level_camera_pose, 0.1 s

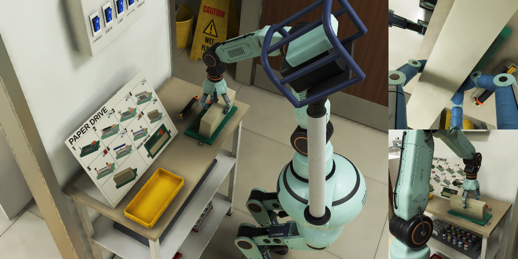R 75 1188 1257, 1 100 -1, -86 1 51, 33, tips 0 -48 147, 11 10 127, -3 10 125. Base. Camera 1272, 0 72 69, 100 0 0
R519797564501600499414501551033t500500500i500500500m500500500 B500500500

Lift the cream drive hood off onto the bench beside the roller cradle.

R519792564500600499414501550018t500527493i495493494m508487493
